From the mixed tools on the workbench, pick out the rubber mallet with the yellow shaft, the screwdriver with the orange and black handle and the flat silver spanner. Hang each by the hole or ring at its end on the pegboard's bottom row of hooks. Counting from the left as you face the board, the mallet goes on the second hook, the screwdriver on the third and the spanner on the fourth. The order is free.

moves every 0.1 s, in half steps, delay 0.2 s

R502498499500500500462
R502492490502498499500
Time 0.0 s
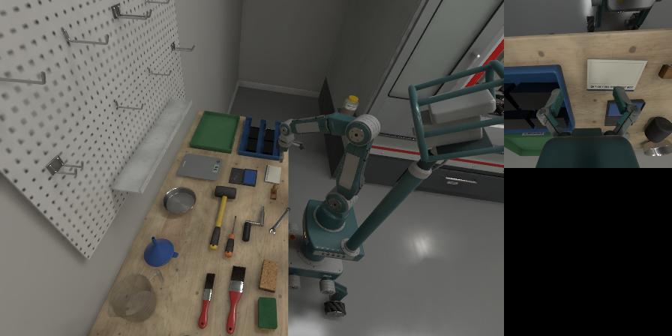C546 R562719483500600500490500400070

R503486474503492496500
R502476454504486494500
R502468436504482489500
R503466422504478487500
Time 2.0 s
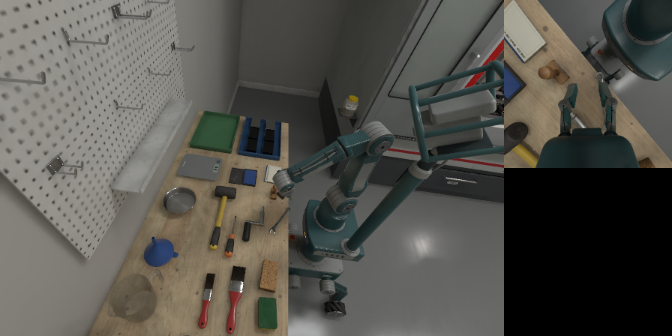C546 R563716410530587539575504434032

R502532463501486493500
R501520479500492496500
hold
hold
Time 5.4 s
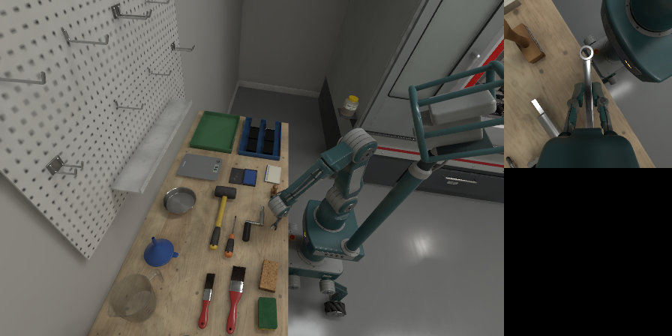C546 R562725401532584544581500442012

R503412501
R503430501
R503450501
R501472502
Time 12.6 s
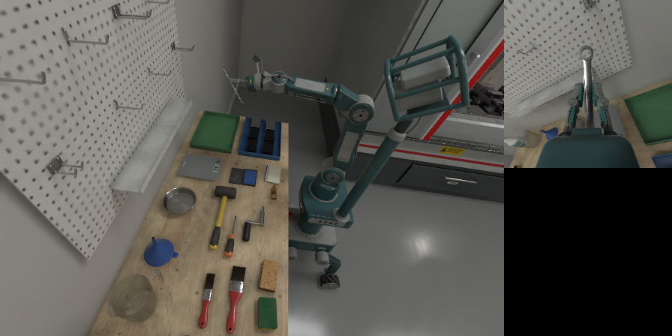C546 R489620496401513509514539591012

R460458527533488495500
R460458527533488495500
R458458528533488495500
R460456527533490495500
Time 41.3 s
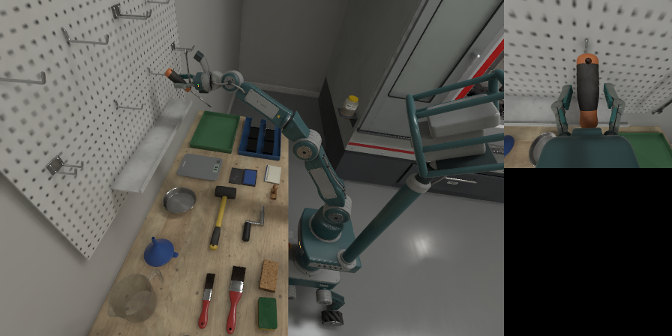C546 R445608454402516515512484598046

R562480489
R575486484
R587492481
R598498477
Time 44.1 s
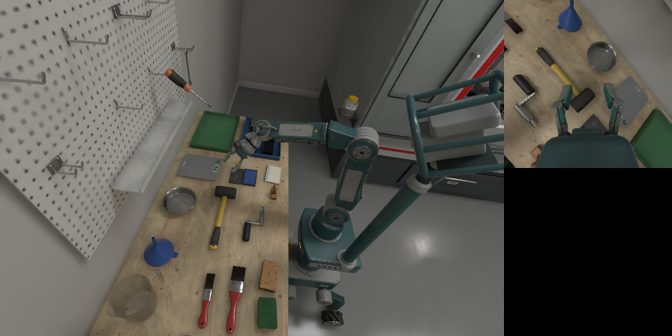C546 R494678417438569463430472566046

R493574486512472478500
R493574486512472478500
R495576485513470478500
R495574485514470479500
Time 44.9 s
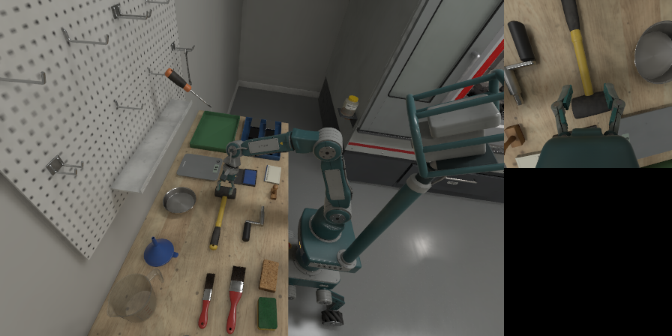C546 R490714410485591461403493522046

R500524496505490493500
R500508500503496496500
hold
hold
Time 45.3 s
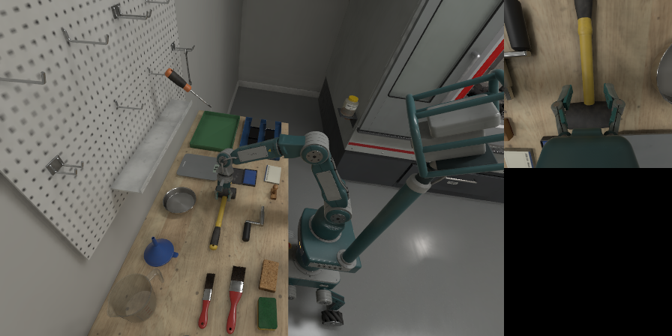C546 R489722409496594465401500511046

hold
R504510503
R503524505
R504538507
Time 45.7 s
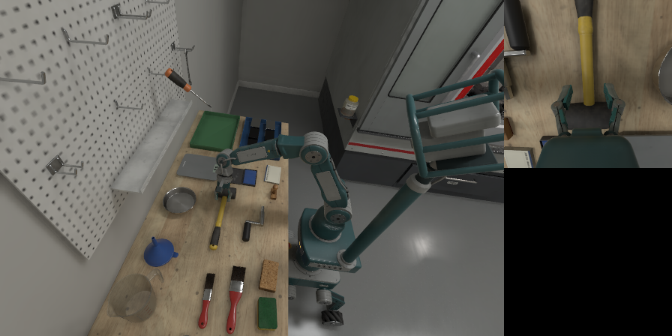C546 R489723409497594465401501511046

R504542507
R503540505501498502500
R502532504
R503526501
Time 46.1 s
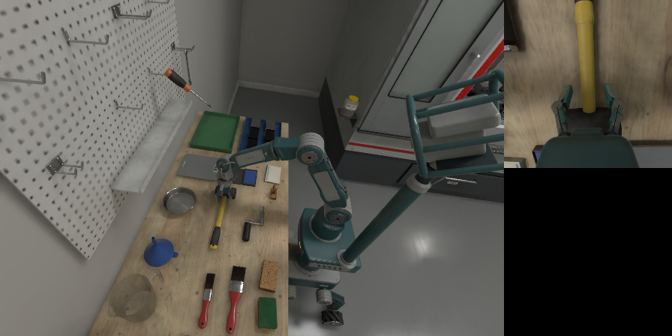C546 R489731410497594465401501511046

R503518501
hold
hold
hold
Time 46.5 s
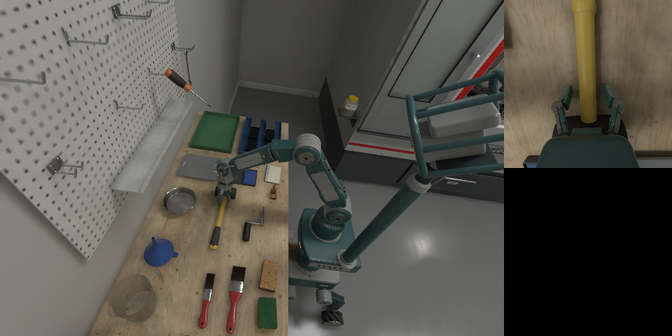C546 R489737410497594465400500510046

hold
R503498501500500500460
R503498501500500500460
R501498502500500500460
R501496502498500501463
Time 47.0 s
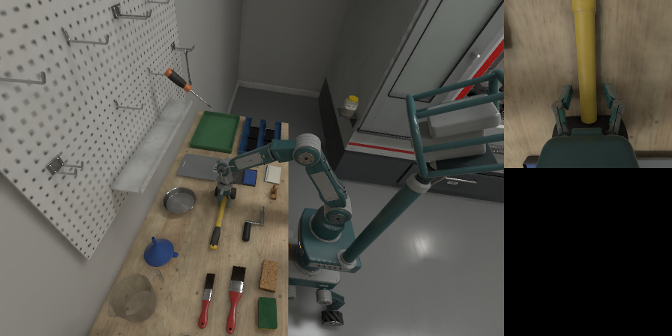C546 R490737410497594465400500510037

hold
R502498499500500500500
R502496499
R502486499
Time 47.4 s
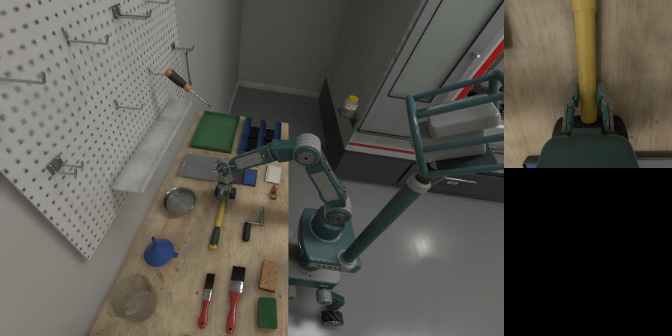C546 R489737410497594465401500510022

R502474499
R501452502
R501430502
R503410501
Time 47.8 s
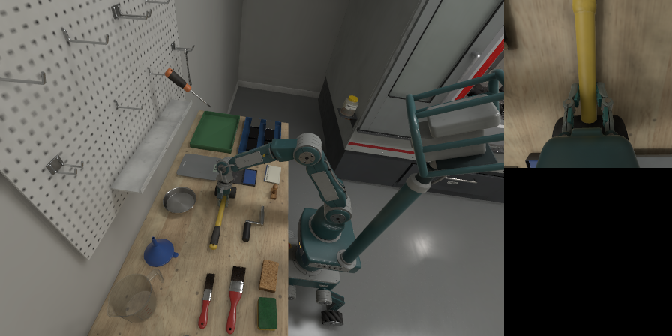C546 R490734410497593465400501510022

R502402499
R502400499
R501408502
R501424502
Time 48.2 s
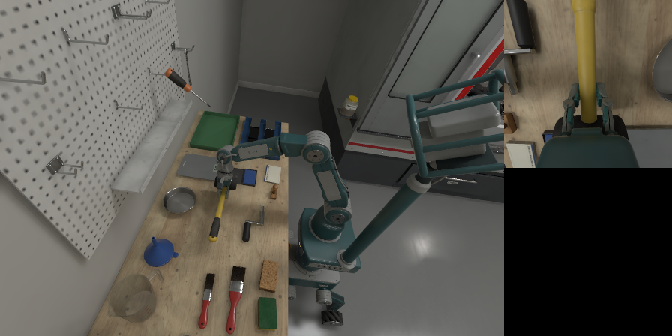C546 R489713410497594465401500510022

R503446501
R503470501
hold
hold
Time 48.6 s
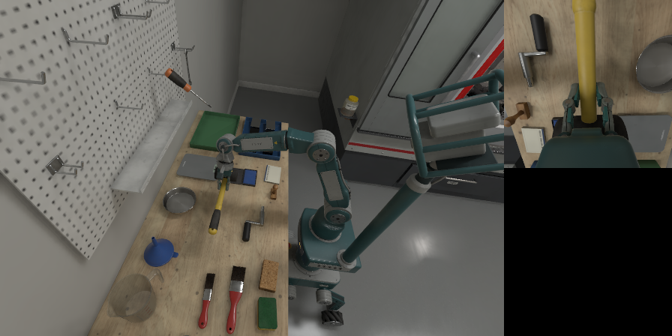C546 R489702410497594465401500510022

R503494501
B500501500
B500506500
B499516500
B499529500
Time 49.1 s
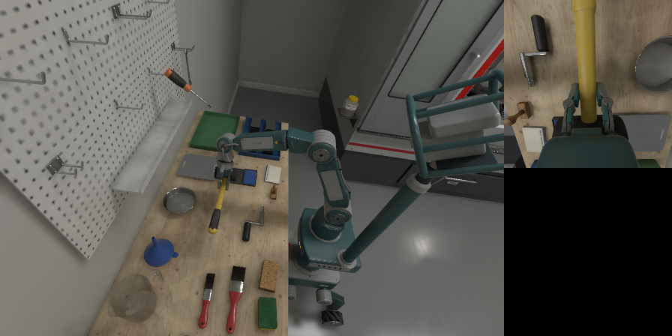C546 R489702410497593465401500510022

B498540500
B498550500
B497556500
B497561500
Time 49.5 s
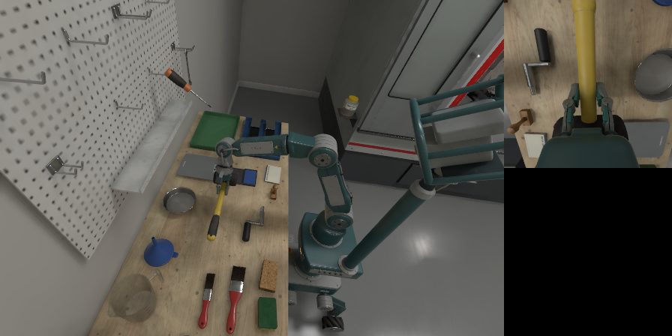C546 R489702397497593464401501510022

B497565500
B498566500
B498564500
B497561500
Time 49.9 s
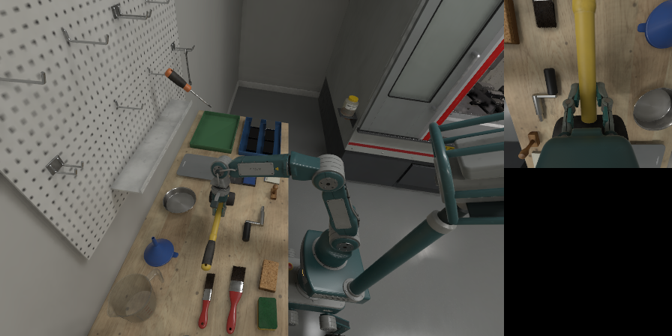C546 R488702373497593465400500510022

B497557500
B498550500
B499541500
B499530500
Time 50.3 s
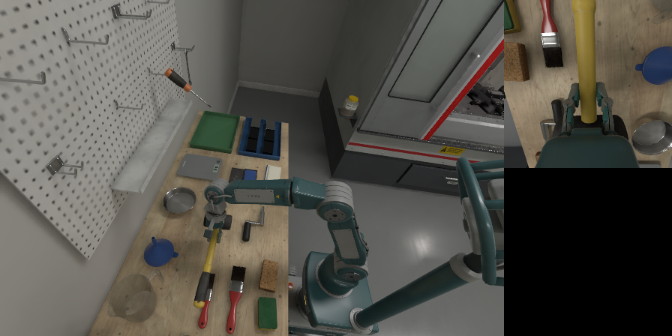C546 R486702343497594465401500510022

B499519500
B499508500
hold
hold
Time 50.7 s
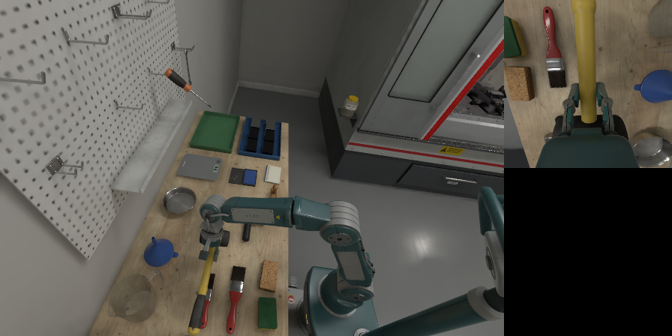C546 R486702331497594465401500510022

hold
hold
hold
hold
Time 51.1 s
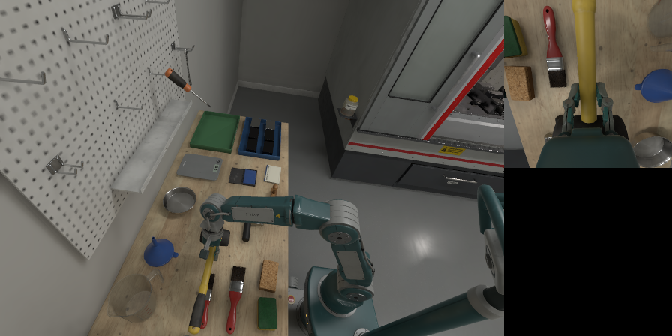C546 R486702333497593464401500510022

hold
hold
hold
R504484507499506503500
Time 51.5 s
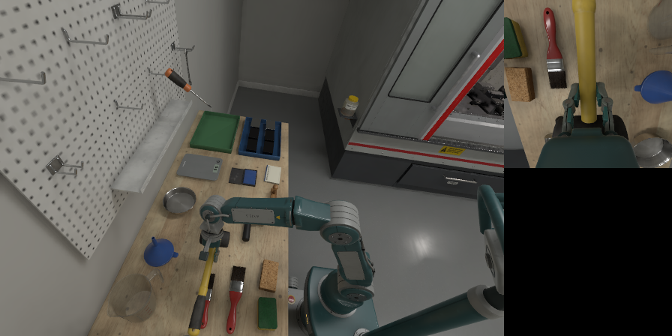C546 R486702332497593465401500510022

R505470515497510504500
R505458524497516504500
R505450529496520506500
R508440534496524509500
R508432538494528510500
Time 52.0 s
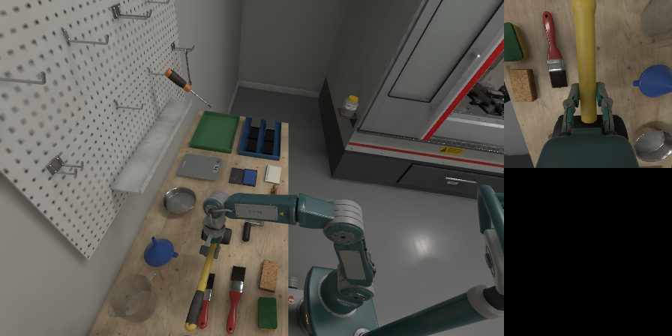C546 R486696335491593463402498519022

R508424543492532511500
R509420545492534511500
R510420546492534511500
R508422547494534510500
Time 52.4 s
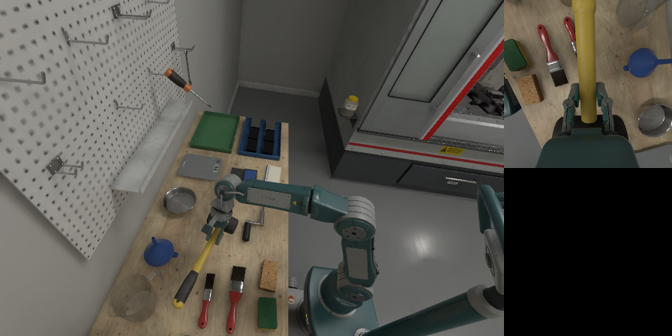C546 R488682343476589462409493541022

R508422547491534509500
R507422546492534511500
R507424546492534511500
R505426545494534510500
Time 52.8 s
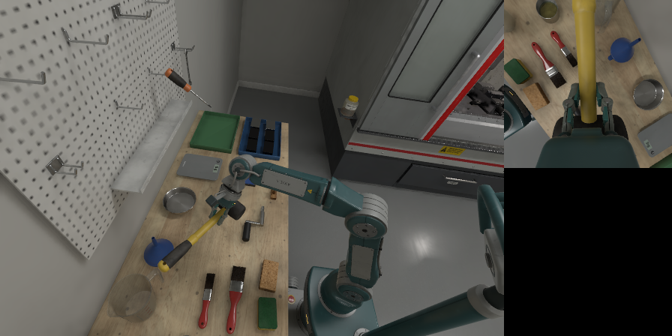C546 R489666353460584464423490563022

R503430546494534510500
R501432547492534511500
R498432548492534511500
R495434547492534511500
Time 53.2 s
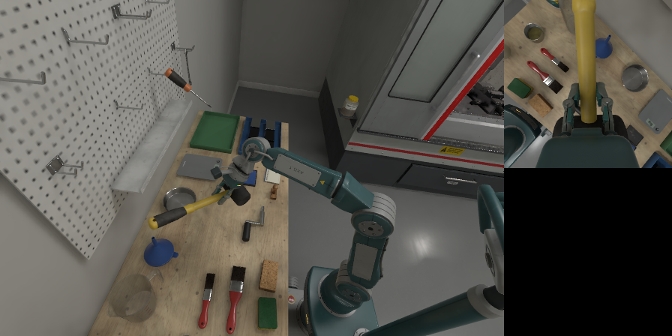C546 R489651363445579472443489581022

R495436547492534511500
R497436547492534511500
R495436547492534511500
R495436547492534511500
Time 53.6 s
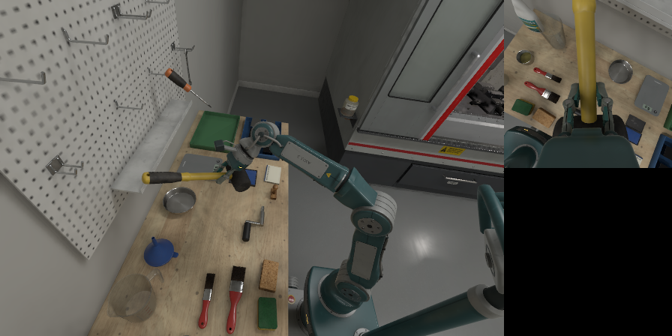C546 R488638373433572483466491594022

R496438545494534510500
R497442542494532510500
R497450538494526510500
R499456530495522507500
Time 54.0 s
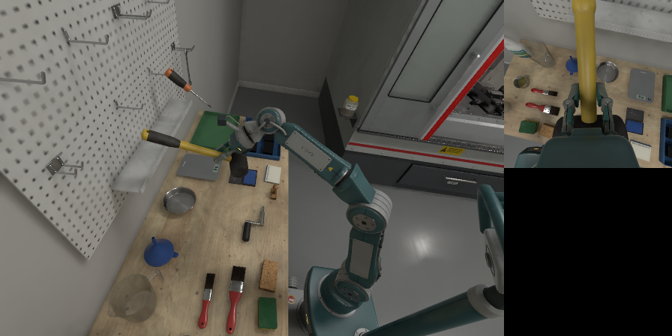C546 R486626383425566497492495600022

R501464524496518504500
R500474518497512504500
R503482510499506503500
hold
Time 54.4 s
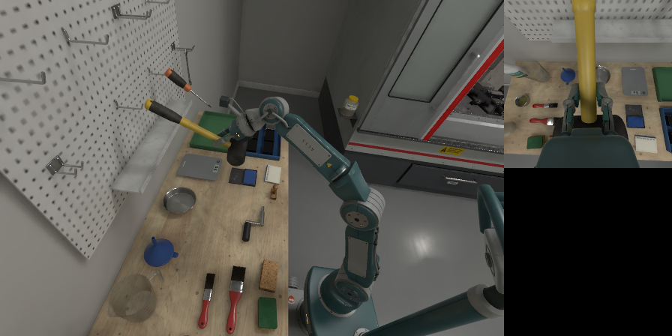C546 R485618390422562506507500600022

hold
hold
R490496503499502498500
R477498507499502494500
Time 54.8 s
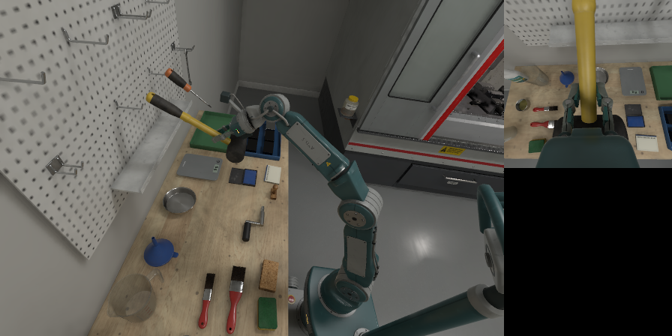C546 R485617391422562507509500600022

R473502509499502494500
R479502506500500496500
R490500503
R496502502
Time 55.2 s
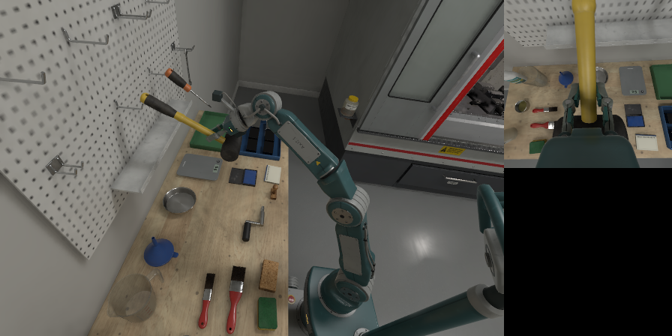C546 R480618392424564508510500599022

R504498498
R504498498
hold
hold
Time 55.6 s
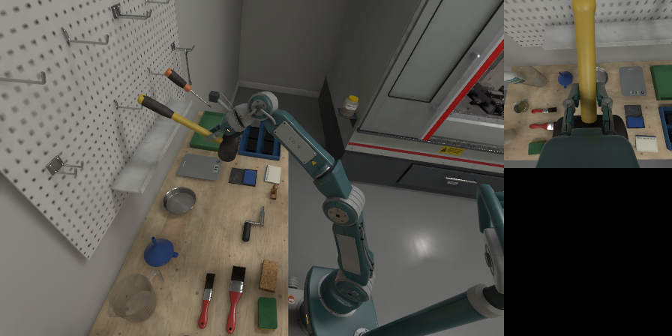C546 R479619393424565508510500599022

R504498498
R504502498500502500500
R502504499
R500504500
R498508501
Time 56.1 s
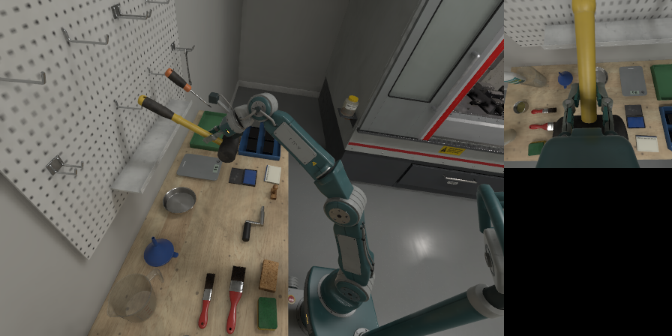C546 R479620393424564508511500599022

R497508499
R497508499
R497508499
R497510499
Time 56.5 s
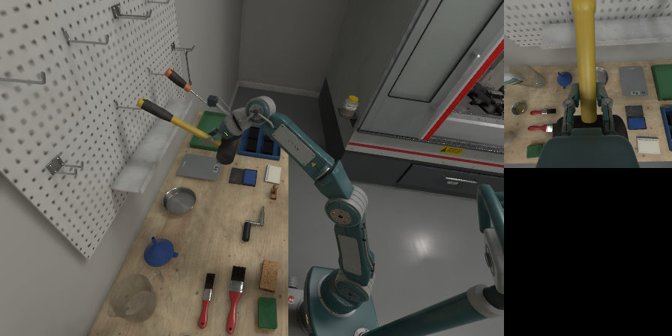C546 R477623393424565508511500599022

R496512500499500503500
R491516500500500509500
R489520501502500513500
R487524500501500515500
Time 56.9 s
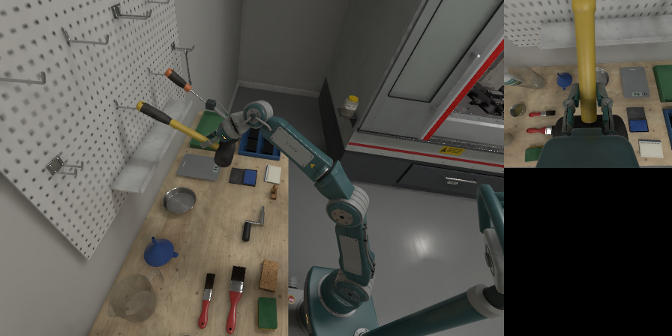C546 R475627393422562508511501599022

R487524500502500517500
R485524501502500517500
R485522501502500517500
R487518500503500514500
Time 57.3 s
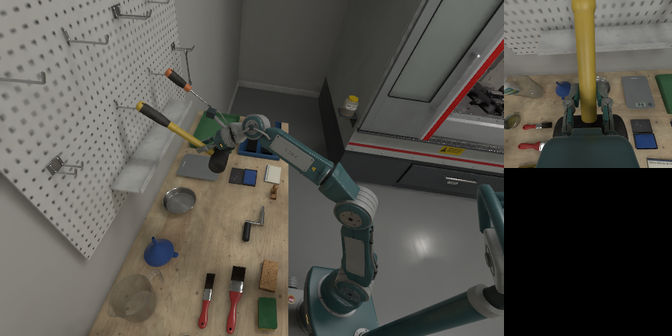C546 R471633393415551509511501599022

R491512500501500511500
R497504499501500506500
R502498499
hold
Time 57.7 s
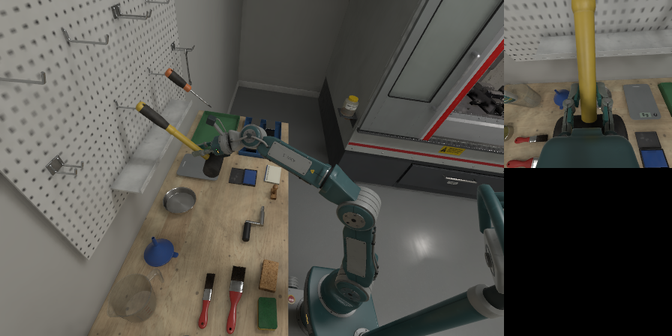C546 R468637394411544509511500599022

R504496498
R504496498500500500534
hold
hold
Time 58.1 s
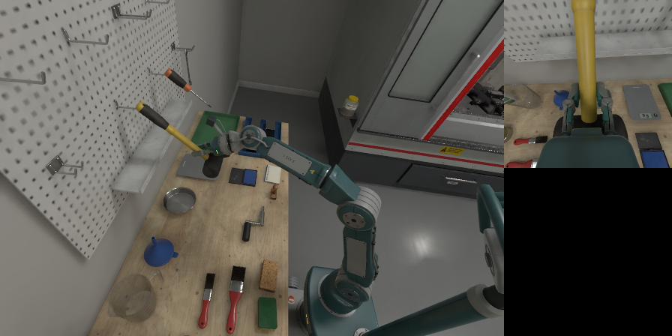C546 R468637394411544510511500599025

hold
hold
hold
hold
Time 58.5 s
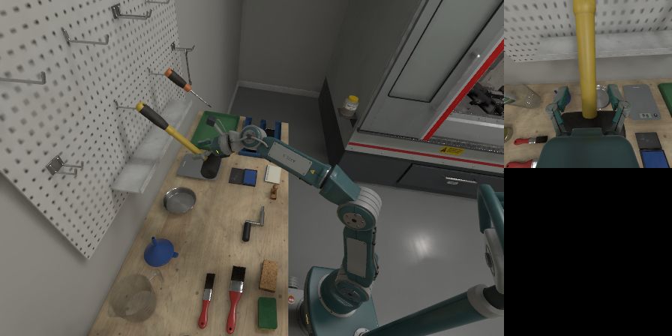C546 R468637394411544510511500599056

R509490500
R517480498
R528466497
R536460495
R547450496
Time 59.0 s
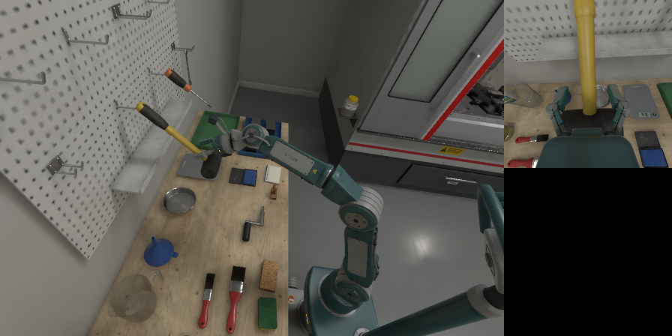C546 R470634393411544510511500599056

R555444494
R568446493
R579454492
R583468492
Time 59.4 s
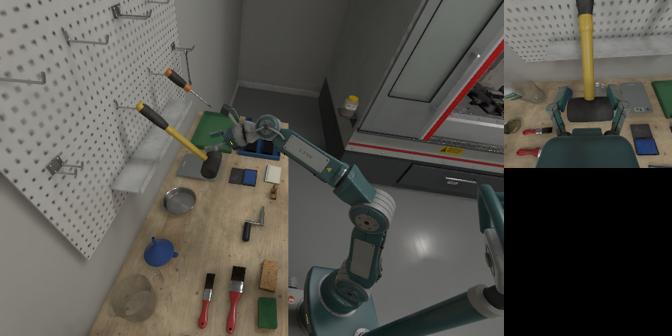C546 R480624392411544510511500599056

R579480492
R566486493
R551490494
R526496498
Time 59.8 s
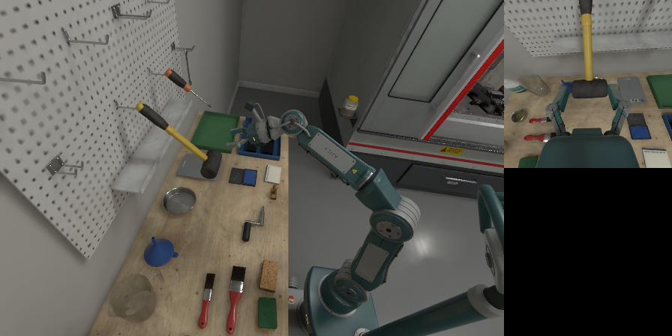C546 R499618390410543510511500599056

hold
hold
hold
hold
